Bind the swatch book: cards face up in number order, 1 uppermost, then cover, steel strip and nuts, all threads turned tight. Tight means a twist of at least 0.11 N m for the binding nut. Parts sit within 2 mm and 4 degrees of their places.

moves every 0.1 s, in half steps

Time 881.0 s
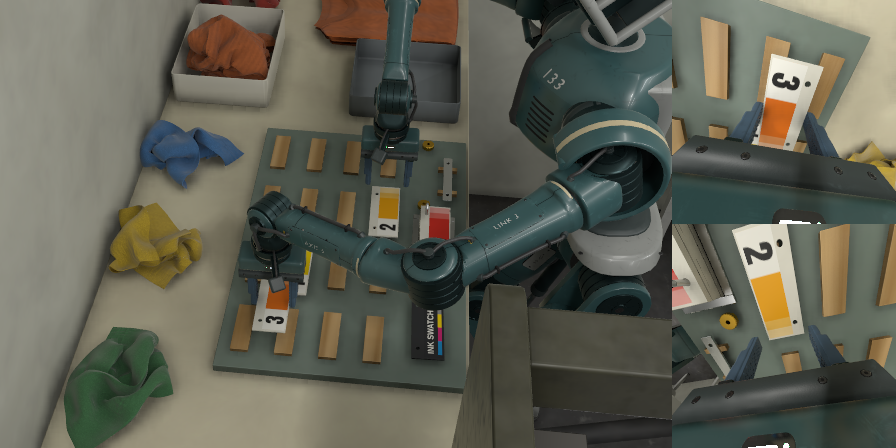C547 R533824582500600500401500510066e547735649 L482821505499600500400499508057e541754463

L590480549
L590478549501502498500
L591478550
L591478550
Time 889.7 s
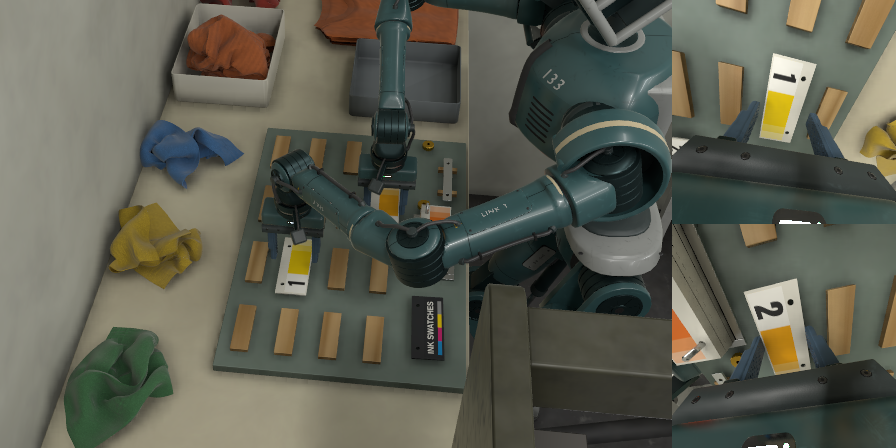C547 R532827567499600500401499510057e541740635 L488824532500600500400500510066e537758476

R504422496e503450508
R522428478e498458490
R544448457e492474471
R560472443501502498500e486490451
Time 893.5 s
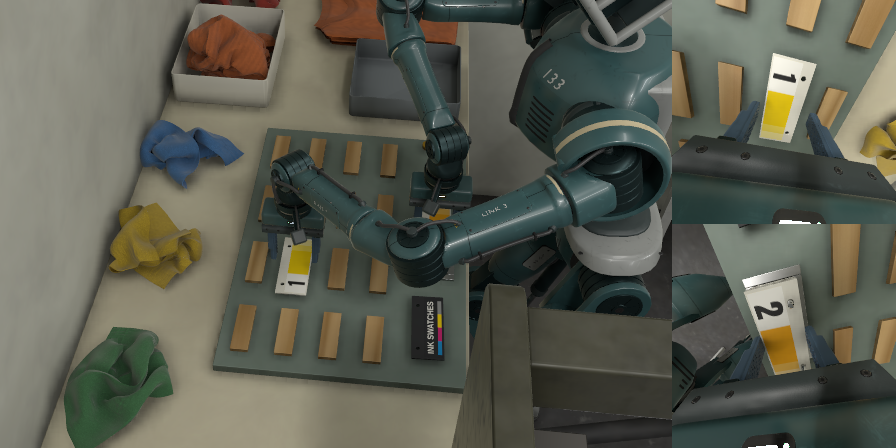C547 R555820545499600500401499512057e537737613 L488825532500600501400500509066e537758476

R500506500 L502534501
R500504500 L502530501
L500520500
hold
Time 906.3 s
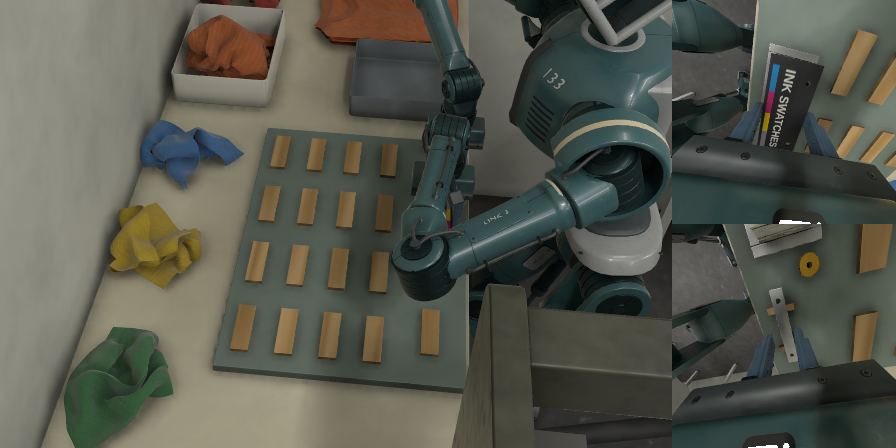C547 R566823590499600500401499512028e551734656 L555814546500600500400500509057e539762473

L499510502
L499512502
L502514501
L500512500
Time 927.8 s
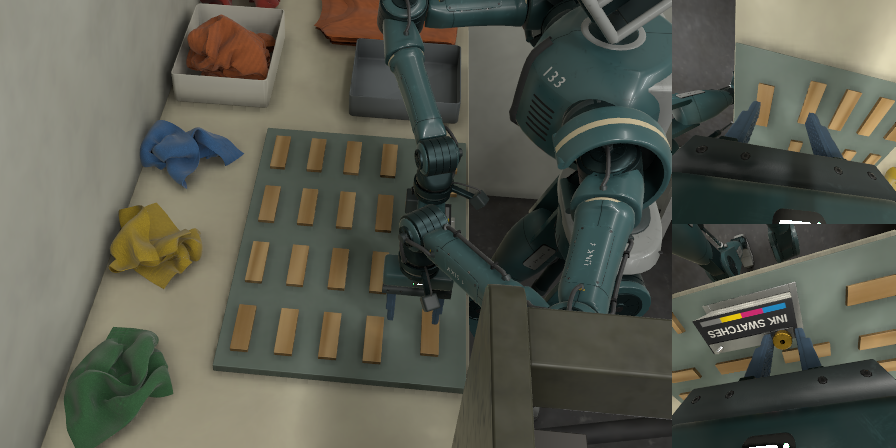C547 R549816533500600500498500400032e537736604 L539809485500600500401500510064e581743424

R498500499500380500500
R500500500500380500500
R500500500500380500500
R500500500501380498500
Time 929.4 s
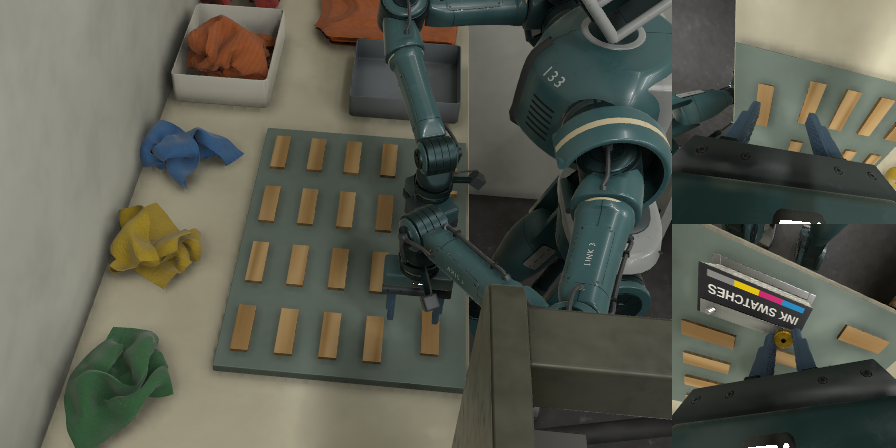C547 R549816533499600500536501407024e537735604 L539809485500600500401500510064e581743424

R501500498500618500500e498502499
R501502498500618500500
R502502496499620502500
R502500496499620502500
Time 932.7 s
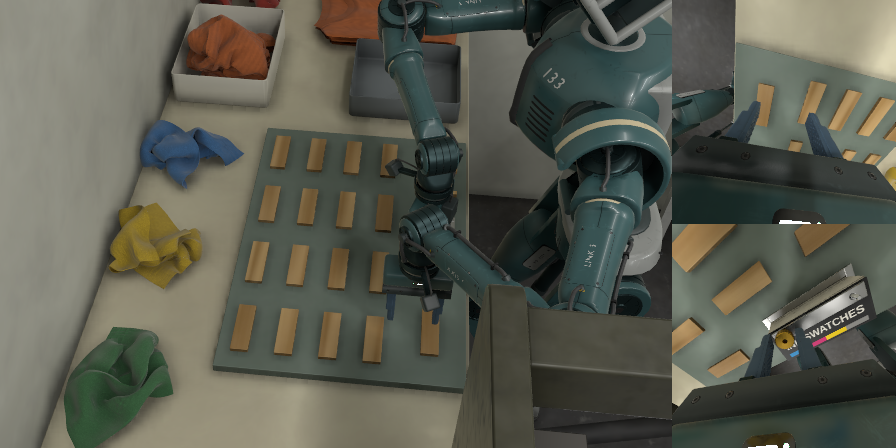C547 R549816533499600500534500594032e537741606 L539809485500600500401500510064e582743424

R500500500501380498500
R498500499499380497500
R500500500498380499500
R500500500500380500500
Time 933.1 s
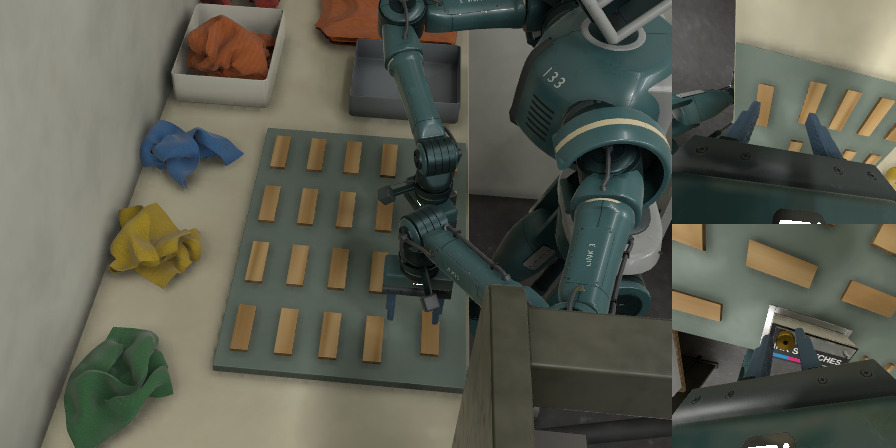C547 R549816533500600500450500586032e537740605 L539809485500600500401500510064e581743424

R500500500500378500500
R500500500501378498500
R500500500501380498500
R500500500501380498500
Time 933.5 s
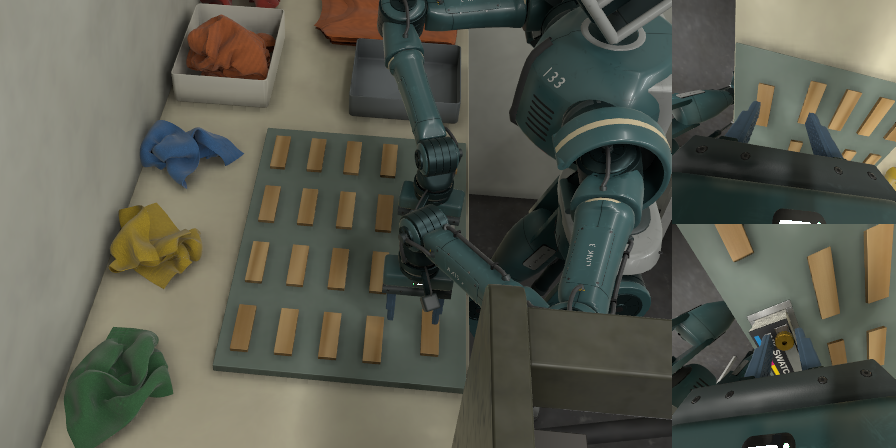C547 R549816533500600500401500515032e537738604 L539809485500600500401500510064e581743424

R500500500499380497500e500488496
R500500500498380499500
R500500500498380499500
R500500500501380498500
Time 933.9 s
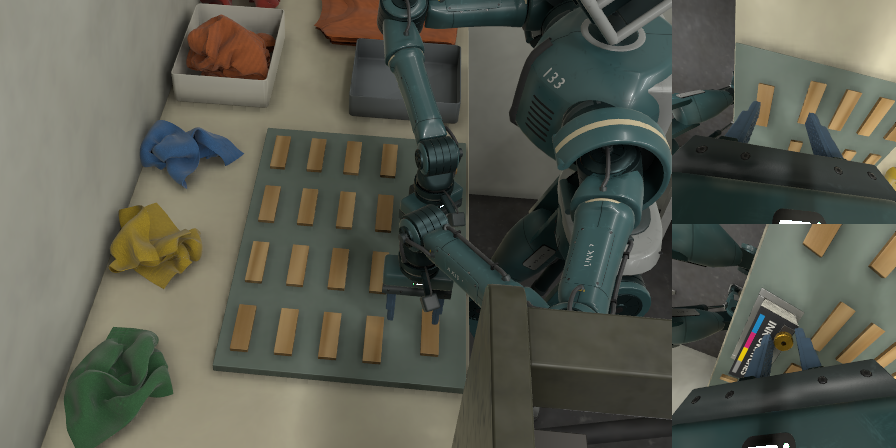C547 R549816533500600500426500433032e537736604 L539809485500600500401500510064e582743424

R500500500501380498500
R500500500500380500500
R499500502500380500500
R497500501501380498500
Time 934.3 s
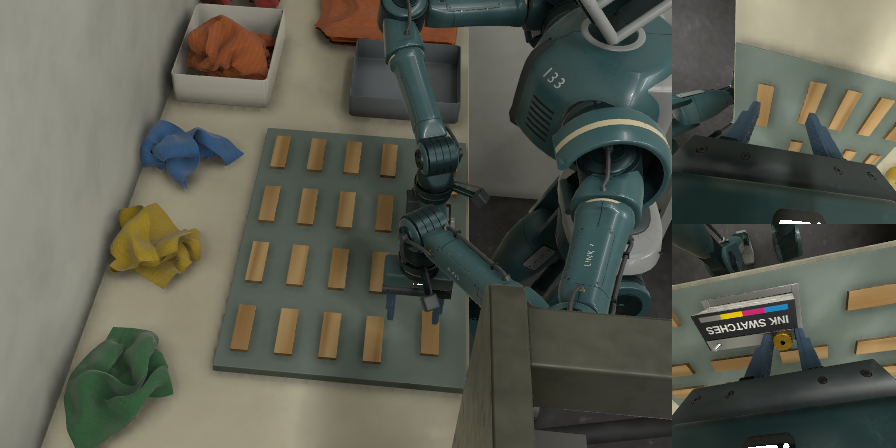C547 R549816533499600500505500400032e537735604 L539809485500600500401500510064e582743424

R500500500501380498500
R500500500499380497500
R500500500499380497500
R500500500500378500500
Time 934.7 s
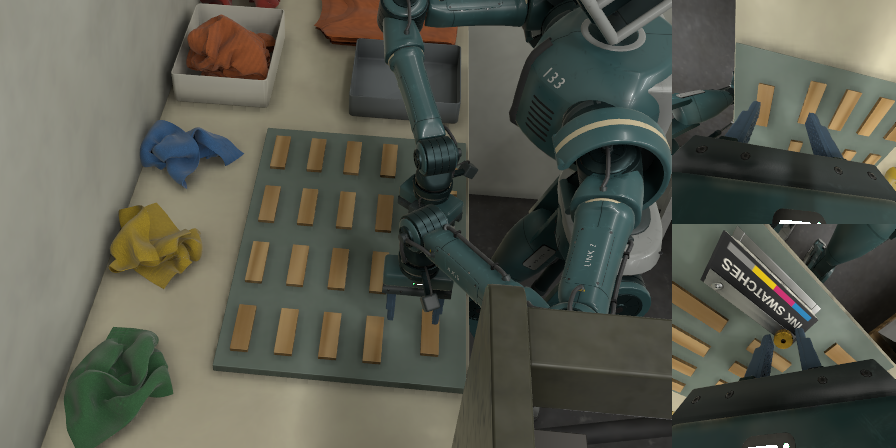C547 R549816533500600500580500440032e537735604 L539809485500600500401500510064e582743424

R500500500500380500487e501490494
R500500500500410500500
R500500500500458500500
R500500500500490500500
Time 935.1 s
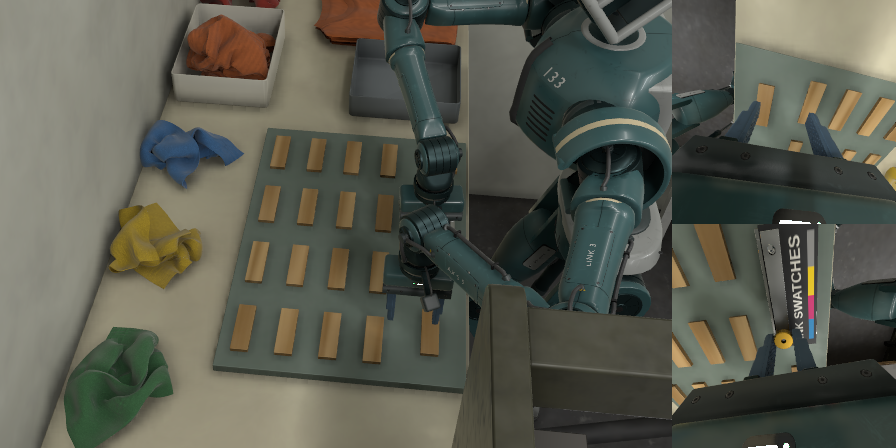C547 R549816533499600500600501499024e537734603 L539809485500600500401500510064e582743424

hold
R500500500500532500500
R500500500500578500500
R500500500500610500500
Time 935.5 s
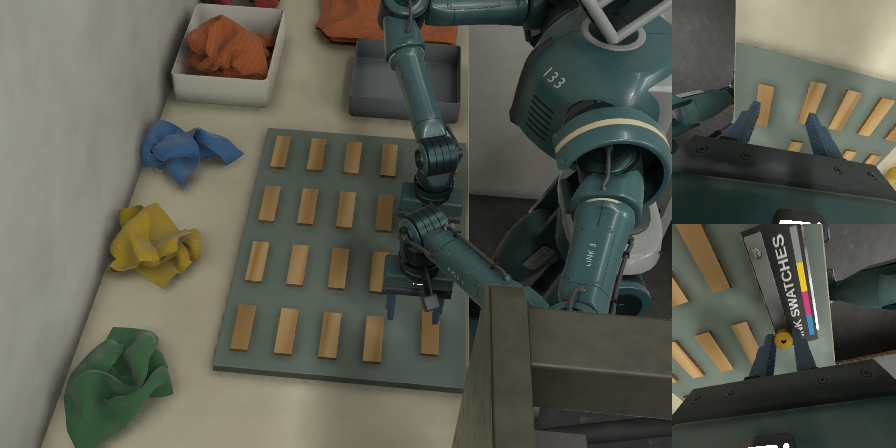C547 R549816533499600500596501473024e537734603 L539809485500600500401500510064e581743424

R500500500500620500500
R500500500499620502500
R501500498499620502500
R501500498500620500500
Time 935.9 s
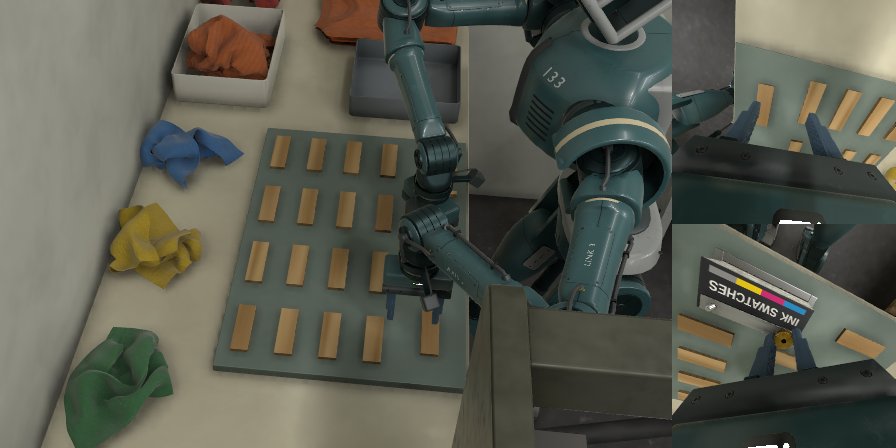C547 R549816533499600500541500409024e537735604 L539809485500600500401500510064e581743424

R501500498500620500500
R501500498499620502500e502496496
R501500498499622502500
R502500496499620502500
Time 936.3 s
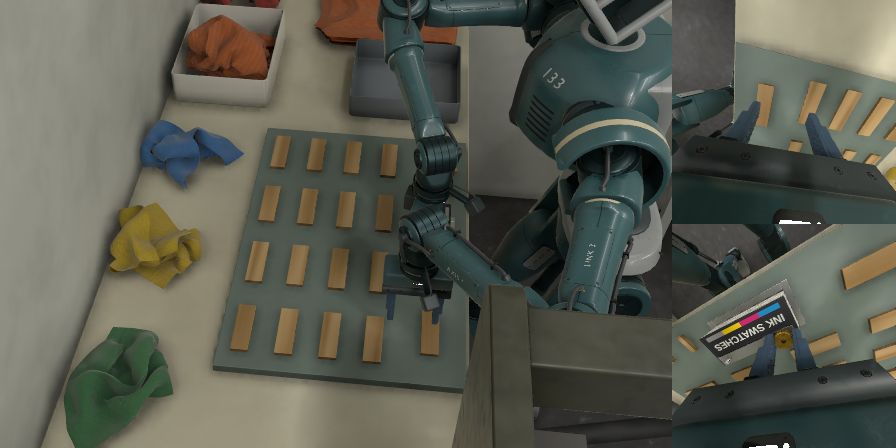C547 R549816534500600500455500411024e537735604 L539809485500600500401500510064e582743424

R502500496499620502500
R502500496499620502500
R500500496499620502500
R500500496499620502500
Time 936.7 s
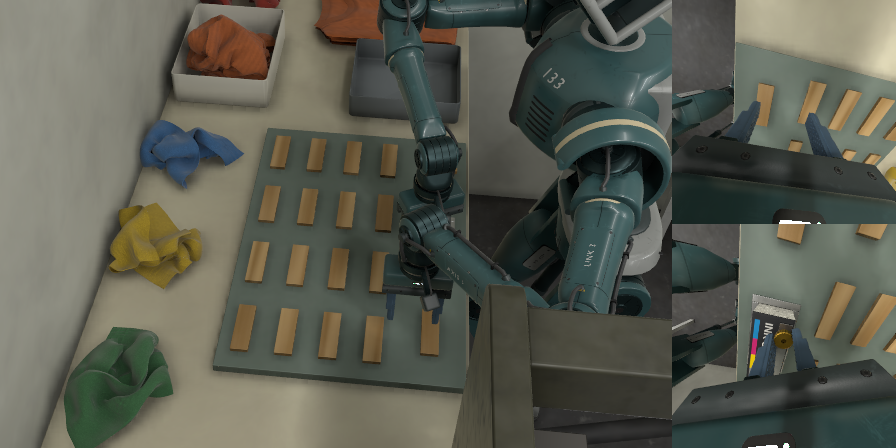C547 R549816534500600501402500478024e537737604 L539809485500600500401500510064e582743424

R500500496499620502500
R500500496499620502500
R498500495499620502500
R498500495498622504500
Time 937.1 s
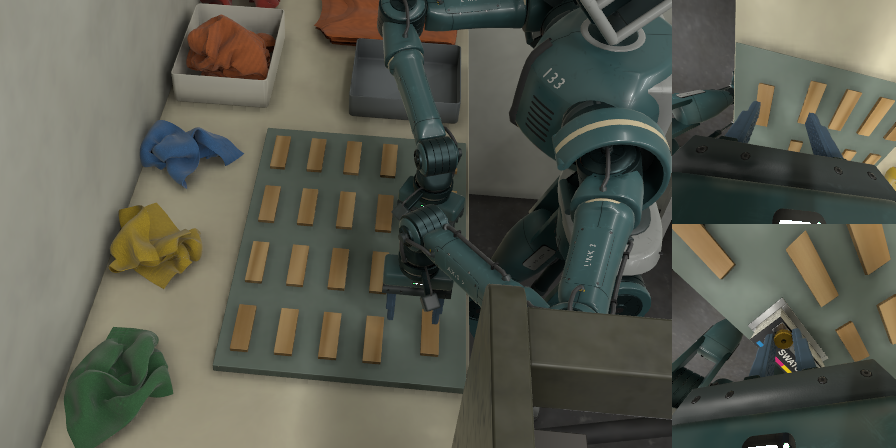C547 R549816534501600501421500562024e537739605 L539809485500600500401500510064e582743424

R497500496498622504500
R497500496499620502500
R497500496499620502500
R497500496501620503500
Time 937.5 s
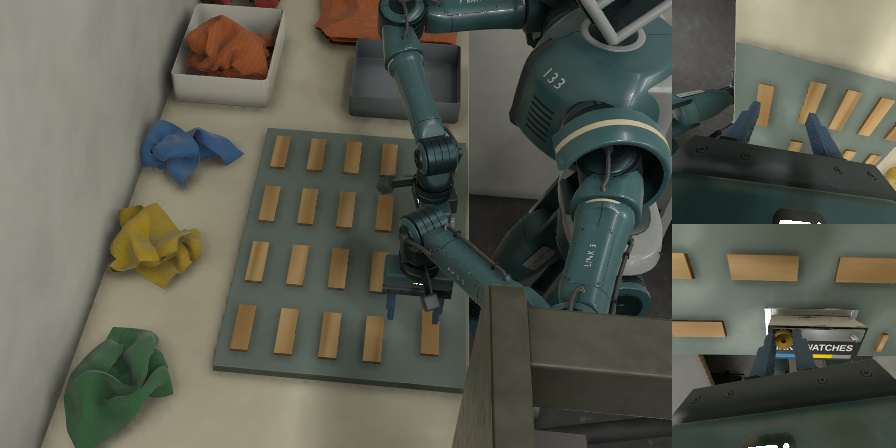C547 R549816534500600500499500600024e537741606 L539809485500600500401500510064e582743424

R497500496501620503500
R496500498501620503500e500502500
R498500499499620502500
R498500499499590502500
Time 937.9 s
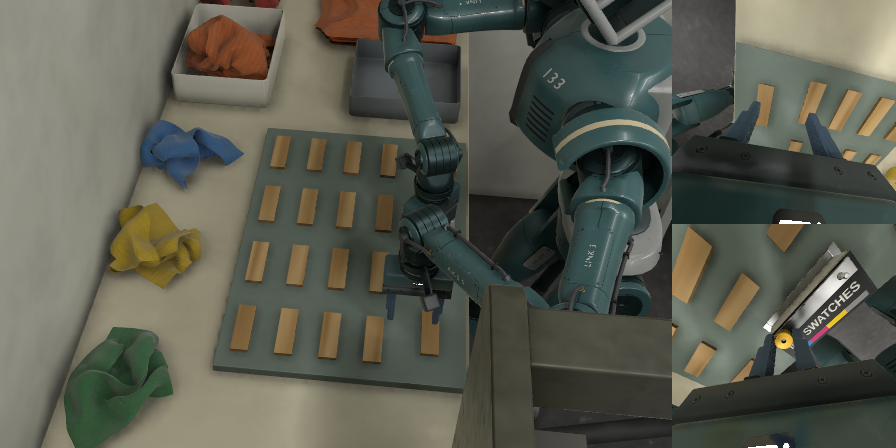C547 R549816533500600500576500565024e537742606 L539809485500600500401500510064e582743424

R499500497500544500500
hold
hold
R498500499500498500510
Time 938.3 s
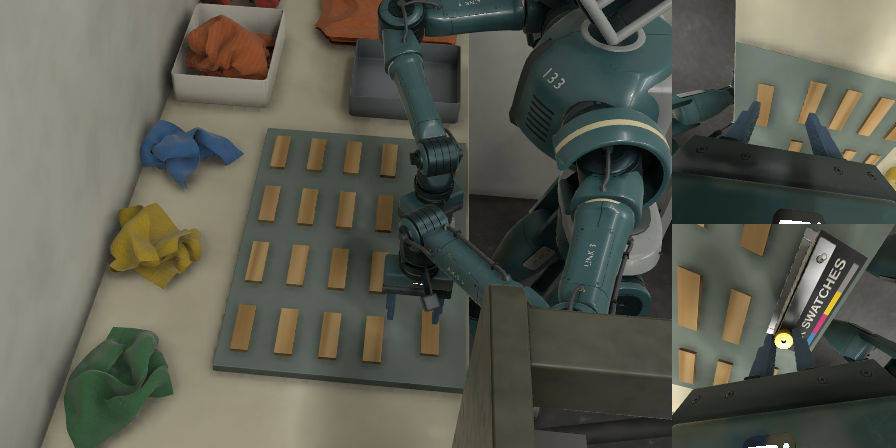C547 R549816533500600500587500549024e537743606 L539809485500600500401500510064e582743424

R498500499500498500508
hold
hold
R500500500500488500500
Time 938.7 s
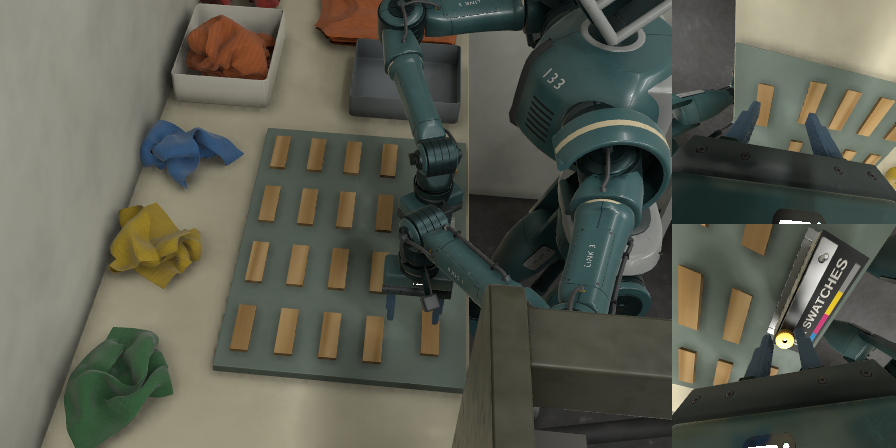C547 R549816533500600500587500549032e537743606 L539809485500600500401500510064e582743424

R500500500500446500500
R500500500500404500500
R502500501499384497500
R502500501499380497500
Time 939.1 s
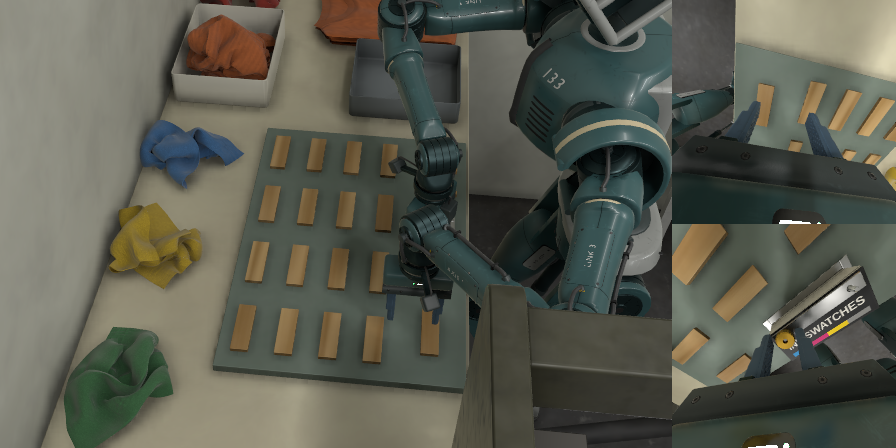C547 R549816533500600500545500589032e537742606 L539809485500600500401500510064e582743424

R500500500500380500500
R500500500500380500500
R500500500501380498500
R500500500501378498500e500488496
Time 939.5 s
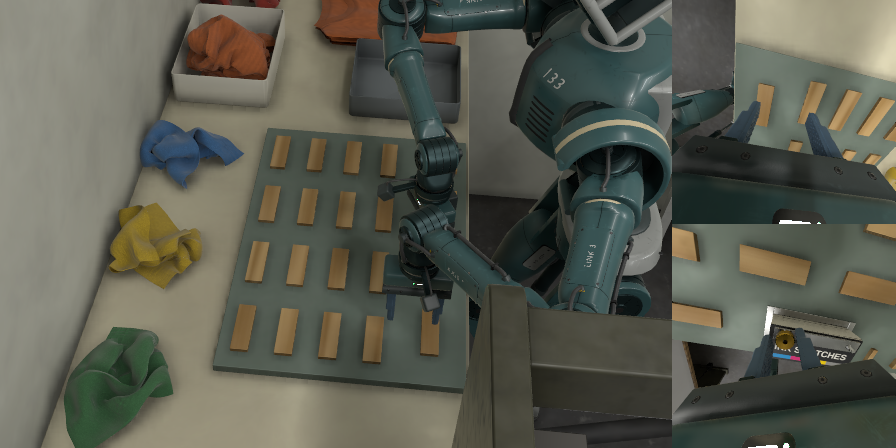C547 R549816533500600500460500591032e537740605 L539809485500600500401500510064e582743424

R500500500500378500500
R500500500498380499500
R500502500499380497500
R498500499501380498500
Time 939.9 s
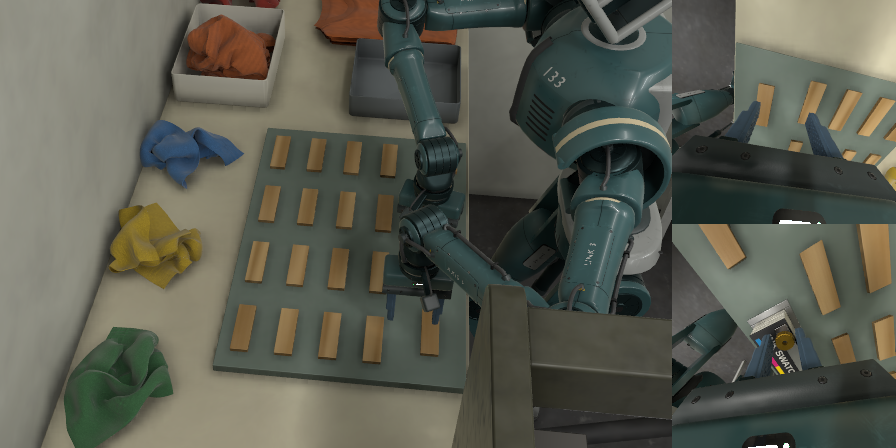C547 R549816533500600500404500526032e537738605 L539809485500600500401500510064e581743424

R498500499500380500500
R500500500500380500500
R500500500500380500500
R500498500501380498500
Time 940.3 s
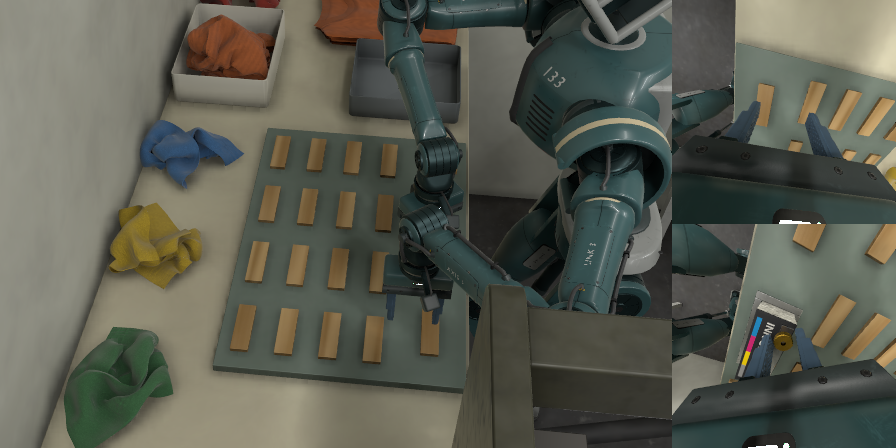C547 R549816533499600500419499442032e537737604 L539809485500600500401500510064e581743424

R500500500501380498500
R500500500499380497500
R500500500499380497500
R499500502501380498500
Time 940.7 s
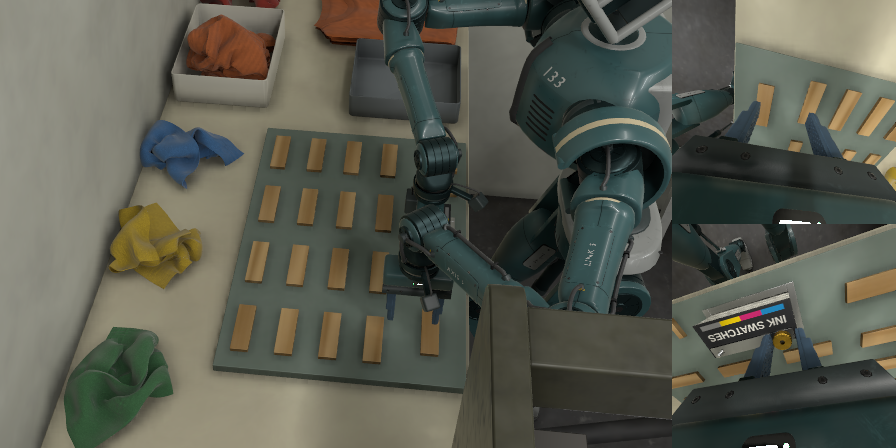C547 R549816533500600500493500400032e537736604 L539809485500600500401500510064e581743424

R500500500500380500500e501488498
R500500500500380500500
R500500500501378498500
R500498500501380498500
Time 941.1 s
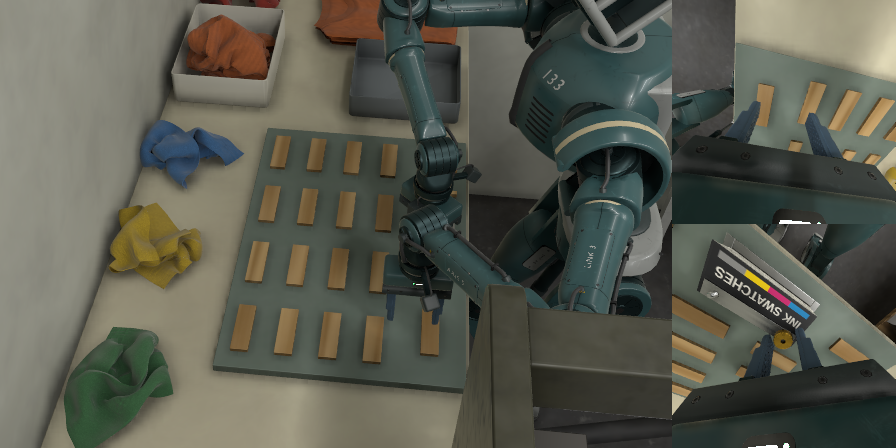C547 R549816533500600500573500432032e537735603 L539809485499600500401499510064e582744424

R500500500500380500500
R500500500500390500487
R500500500501434498500
R500500500501476498500
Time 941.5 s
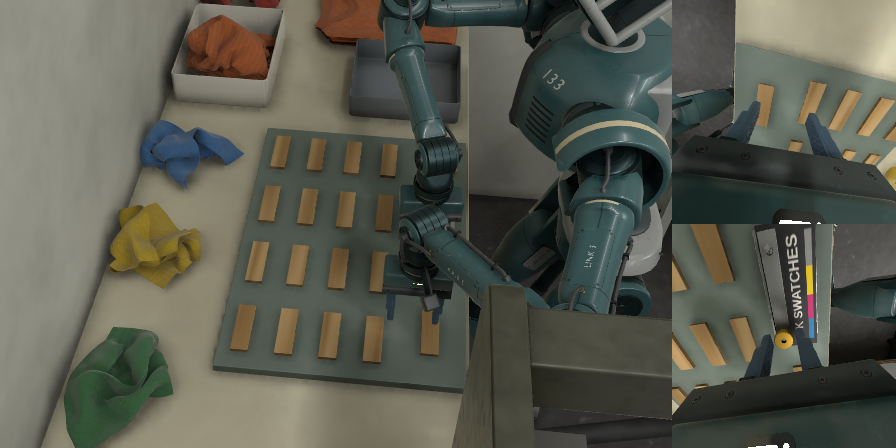C547 R549816533500600500600500497032e537734603 L539809485500600500401500510064e582744424

hold
hold
hold
hold
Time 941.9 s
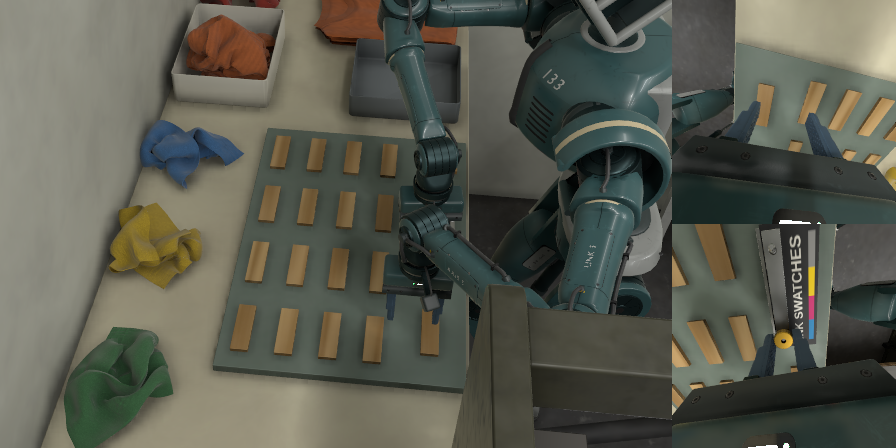C547 R549816533500600501600500499024e537735603 L539809485500600500401500510064e582744424

hold
R500500500500512500500
R500500500499554502500
R500500500499596502500
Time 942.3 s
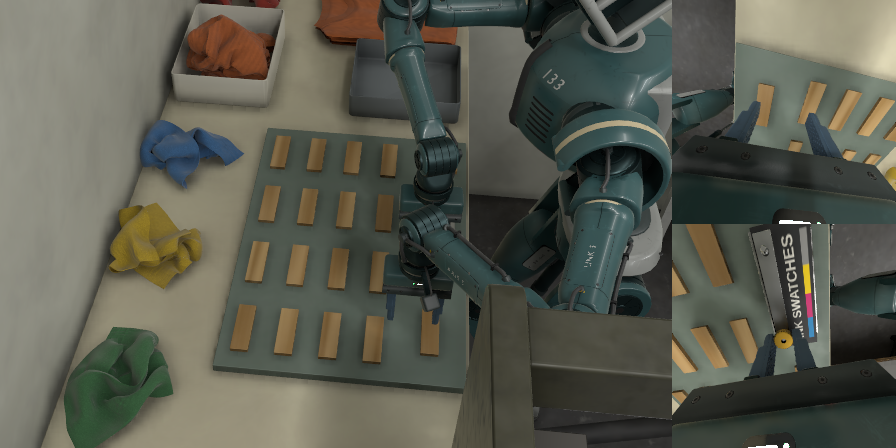C547 R549816533499600500599501483024e537735603 L539809485500600500401500510064e582744424

R500500500499616502500e500496500
R500500500500620500500
R500500500500620500500
R501500498499620502500
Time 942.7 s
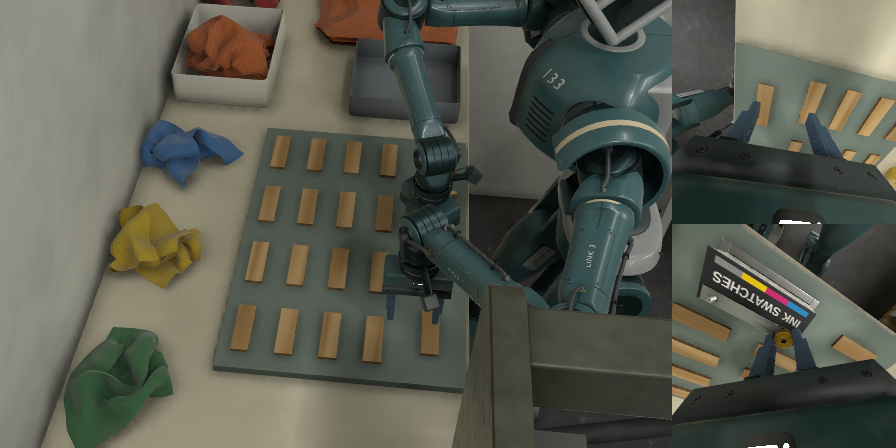C547 R549816533500600500551500414024e537735604 L539809485500600500401500510064e582743424

R501500498501620503500
R501500498500620500500
R501500498500620500500
R502500496499620502500
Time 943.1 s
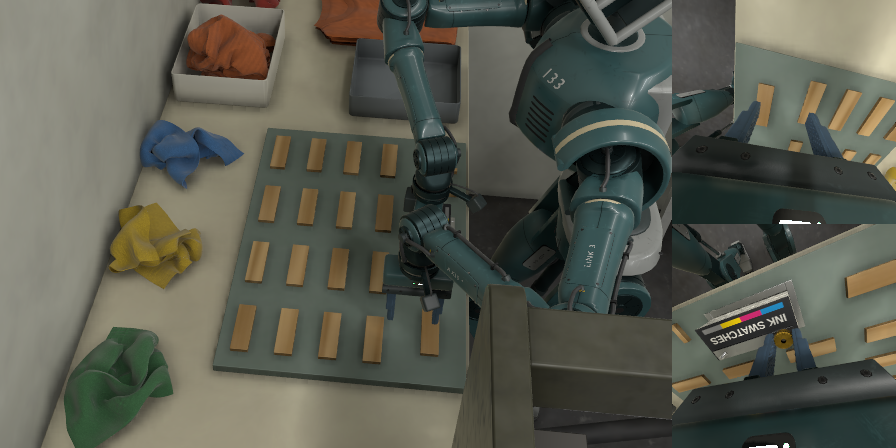C547 R549816534500600500466500406024e537736604 L539809485500600500401500510064e582743424

R502500496499622502500
R502500496499620502500
R502500496499620502500
R500500496499620502500
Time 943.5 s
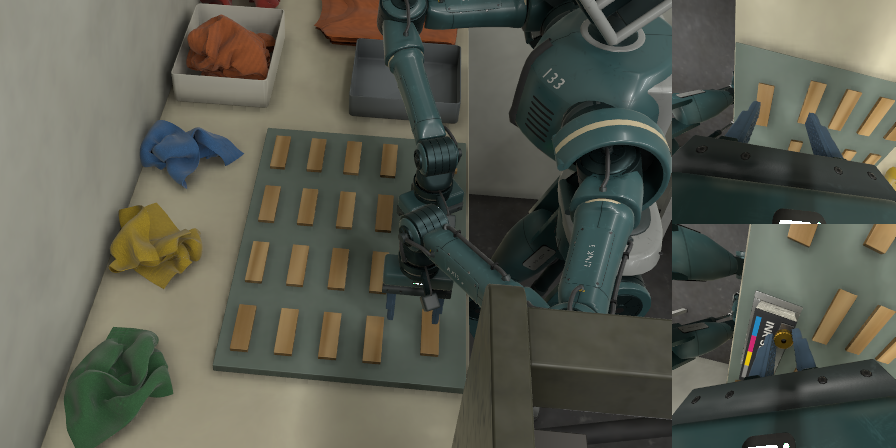C547 R549816534500600501405500467024e537737604 L539809485500600500401500510064e582743424

R500500496499620502500
R500500496499620502500
R500500496498620504500e500502500
R498500495498620504500
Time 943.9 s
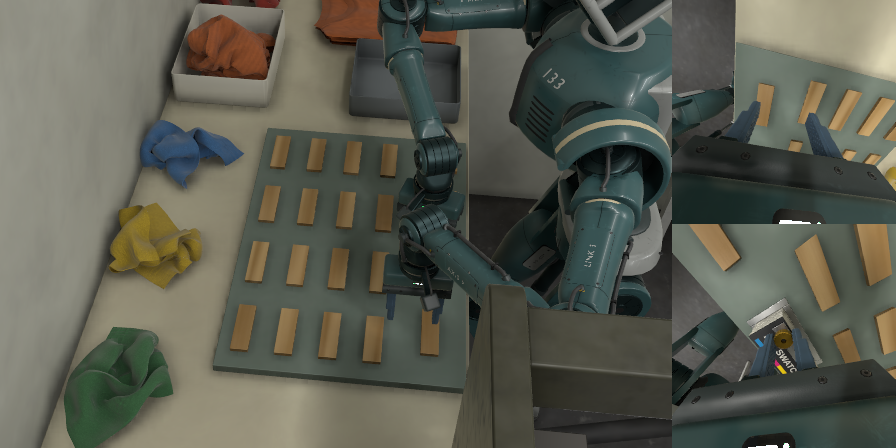C547 R549816534500600501415500552024e537739605 L539809485500600500401500510064e582743424

R498500495499620502500
R497500496499622502500
R497502496499622502500
R497502496499620502500
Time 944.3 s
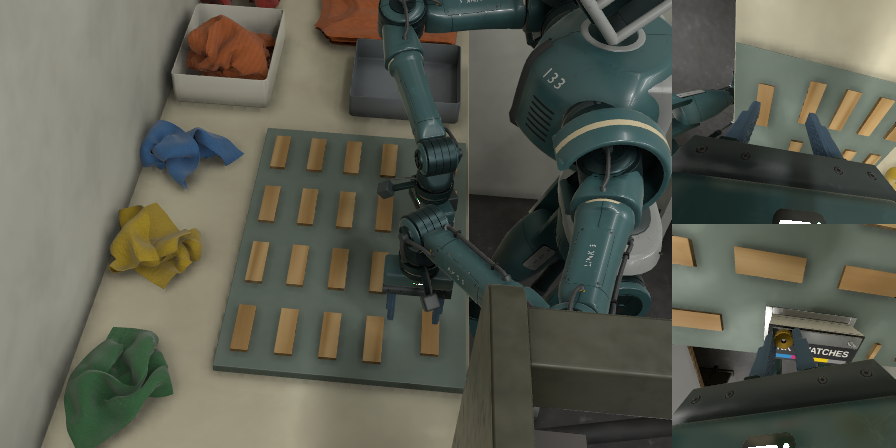C547 R549816534500600500487500599024e537741606 L539809485500600500401500510064e582743424

R497500496501620503500
R496500498501620503500
R496500498499620502500e501506498
R498500499499610502500
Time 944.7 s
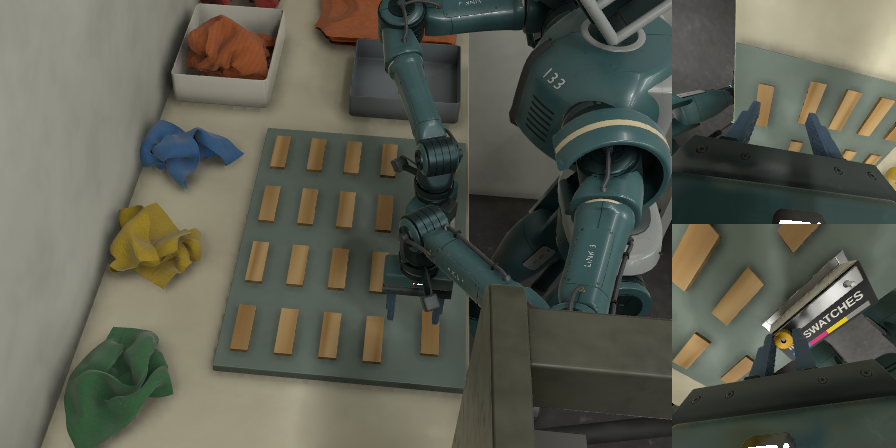C547 R549816533500600500568500573024e537743606 L539809485500600500401500510064e582743424

R499500497500568500500
hold
R498500499
hold
